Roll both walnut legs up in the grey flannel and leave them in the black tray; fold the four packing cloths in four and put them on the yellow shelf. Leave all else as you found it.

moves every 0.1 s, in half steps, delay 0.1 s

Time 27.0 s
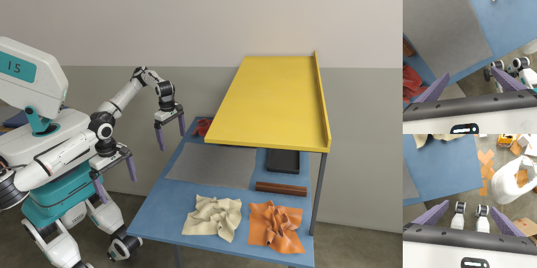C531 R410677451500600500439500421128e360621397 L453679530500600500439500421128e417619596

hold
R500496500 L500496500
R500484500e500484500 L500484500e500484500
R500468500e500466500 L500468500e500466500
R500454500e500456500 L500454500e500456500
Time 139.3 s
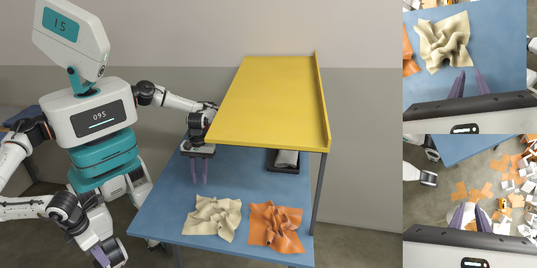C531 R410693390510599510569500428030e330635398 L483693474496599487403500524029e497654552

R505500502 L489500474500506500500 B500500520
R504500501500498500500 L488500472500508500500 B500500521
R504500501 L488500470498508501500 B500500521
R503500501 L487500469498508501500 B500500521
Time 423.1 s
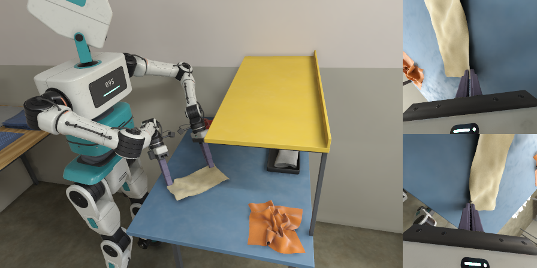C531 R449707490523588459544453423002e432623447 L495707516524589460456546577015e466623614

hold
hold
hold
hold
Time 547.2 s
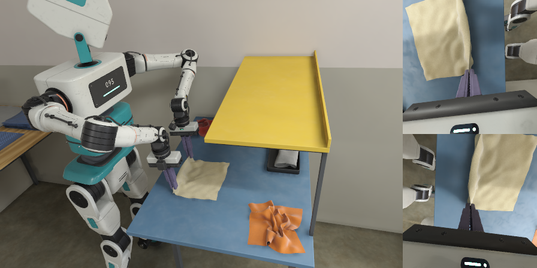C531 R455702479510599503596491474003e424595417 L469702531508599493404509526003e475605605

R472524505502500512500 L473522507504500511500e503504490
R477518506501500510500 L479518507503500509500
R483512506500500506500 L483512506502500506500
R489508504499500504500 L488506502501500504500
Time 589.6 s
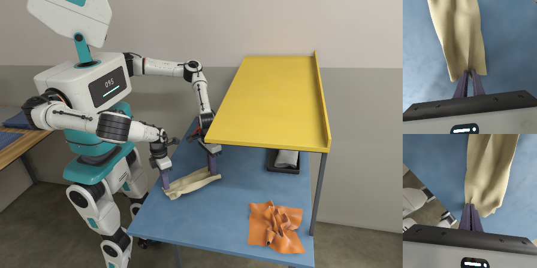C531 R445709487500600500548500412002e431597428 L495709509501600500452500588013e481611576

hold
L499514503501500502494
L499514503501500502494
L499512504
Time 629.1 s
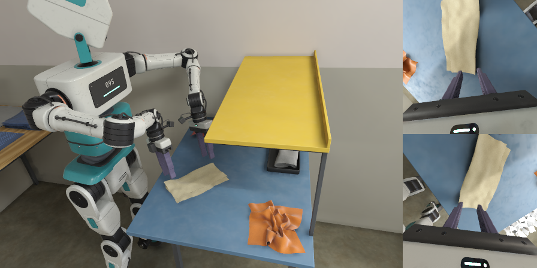C531 R451693489518597481562474426045e432602430 L492693518514596477438527574044e476604604

R537486468510474505500 L485486495505476513500
R539488472510474505500e475482460 L485488493504476511500
R536492477510476505500 L483492493506476511500
R532496482510474505500 L483494493506476511500
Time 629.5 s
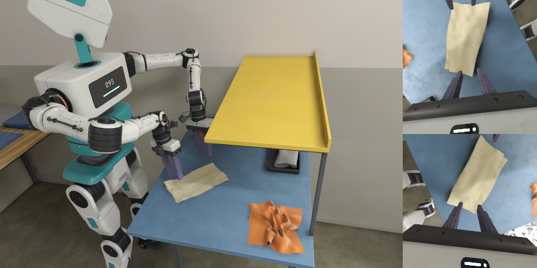C531 R460690481515599493578484439045e426598419 L489690517508598483422517560044e477603600

R528498488506474506500 L485498493503476509500
R525498491502474506500 L487500492500474506500
R523500494501472502500 L487500494498474505500
R523500494501472502500 L487500492497474503500
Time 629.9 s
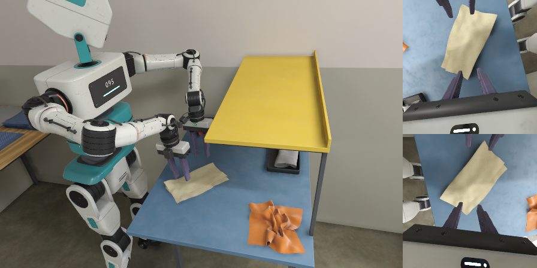C531 R466689478511599501589491455045e424597416 L485689515504599487411510544044e479603597

R523500494499472503500 L486500490496472501500
R522502497499472503500 L486500490496472501500
R522502497499472503500 L487500492497472503500e501500497
R521500495499472503500 L487502492497472503500e501500496
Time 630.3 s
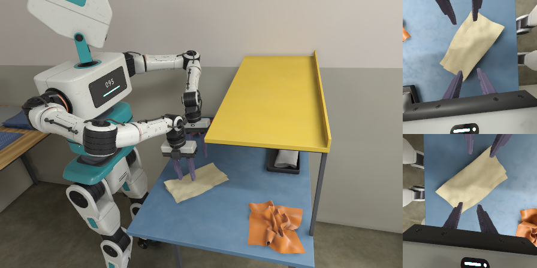C531 R471689477509600503597492475045e425598417 L482689513505599485403509525044e479604597

R522500497499472503500 L486502490497472503500e501502496
R520502497499472503500 L484502491497474503500
R521502499499472503500 L484502491497474503500
R521502499498472501500 L484502491495472504500
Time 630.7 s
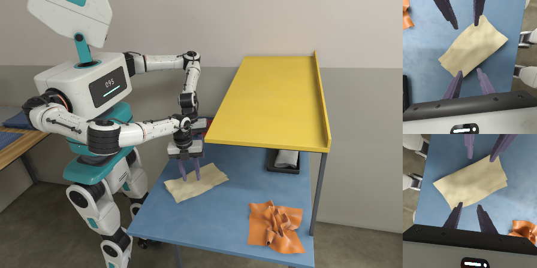C531 R476690476505600504600495496045e426599419 L479689512506599484400507504044e479605595

R520502502499472503500 L486502490495472504500
R518502502499472503500e510502518 L487502492497472503500
R518502502499472503500e508500518 L484504491497472503500
R518504502499472503500e508502516 L484504491496472501500
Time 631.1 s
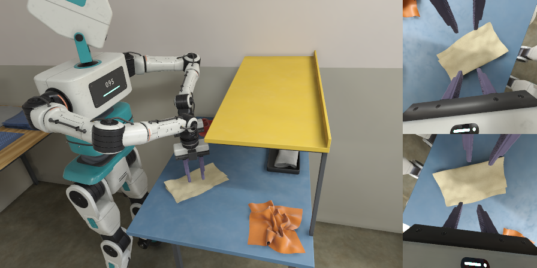C531 R480690477502600504598497518045e428600423 L476690510507598483402504482044e479607594

R515504505501472502500 L482504491497472503500
R515504507499474503500 L482504490497474503500
R513504508499476503500 L484504491497476503500
R512506509498478501500 L487504492497478503500
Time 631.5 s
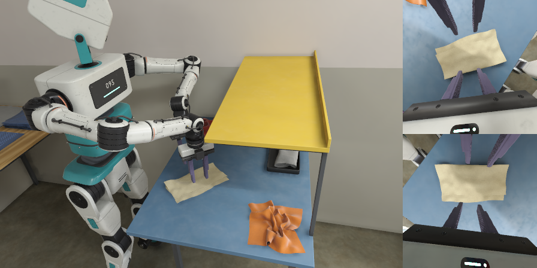C531 R484691478500600503592499538045e430602427 L472691507509598482408502462044e479610592

R509504507500482500500 L489504493498482501500
R506502504500488500500 L492504496498488501500e499500492
L496502499
hold
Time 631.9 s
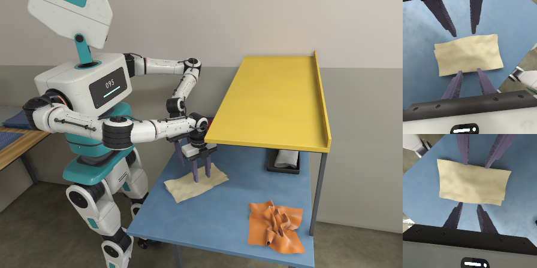C531 R486692479498600503587500550045e432603431 L470691506511598482413500450044e479612591

R500502500500500500500
hold
L501500497
R501506502 L501506497503500501500
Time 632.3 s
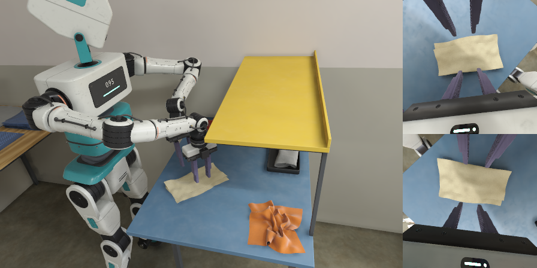C531 R486692479498600503586500551045e432603431 L470692506510598481414499449044e479611591

R501514504 L503514497
R501522504 L503522497505500502500
R502526506 L502526495505500502500
R501528504 L502530495508500504500
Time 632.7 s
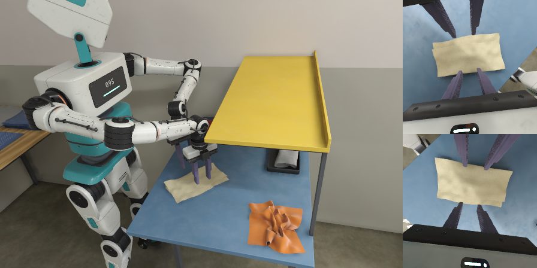C531 R486695480498600503586500551045e432604432 L470695505509598484414500449044e479613589

R501528504 L503530497508500504500
R501526502 L501526497506500504500
R501524502 L502524499505500502500
R501522502 L500522500504500501500
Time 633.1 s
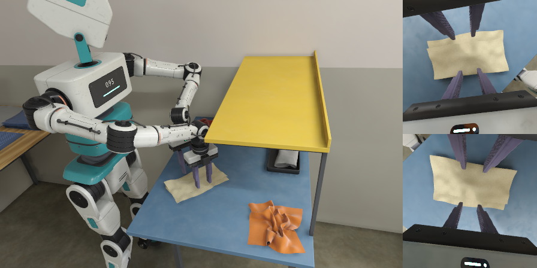C531 R486701480498600503586500551045e432608434 L471701505506599489414500449044e479615584

R500520500 L500520500503500501500
R500516500 L500516500
R502512499 L500512500
R500508500 L500508500
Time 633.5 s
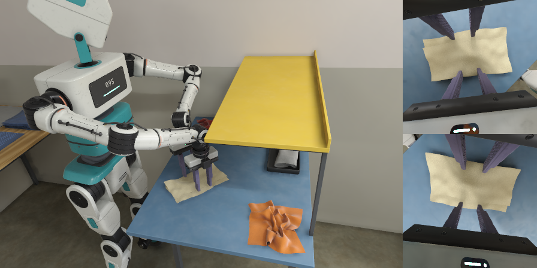C531 R486705481498600503586500551045e432611435 L471705505505599491414500449044e479618582

R500506500 L500506500502500499500
hold
hold
hold
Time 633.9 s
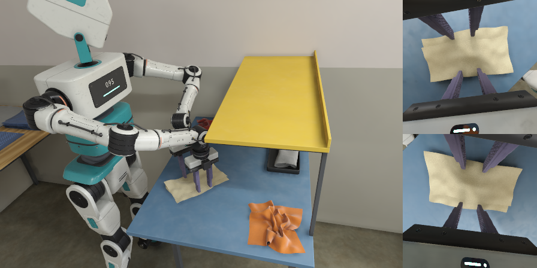C531 R486706481498600503586500551045e432612435 L471706505506599492414501449044e479618581

R500504500 L500504500
R501514497 L501514502
R501520497 L501520502
R499520498 L500520500
R499516498 L500518500
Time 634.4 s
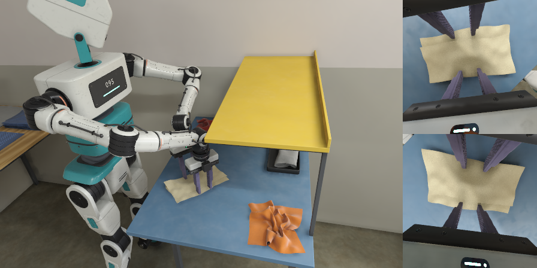C531 R486709480498600503586500551045e432614436 L471709505506599492414501449044e478619581

R499516498 L500518500500500500503
L500514500500500500503
R499512498 L500512500500500500503
hold
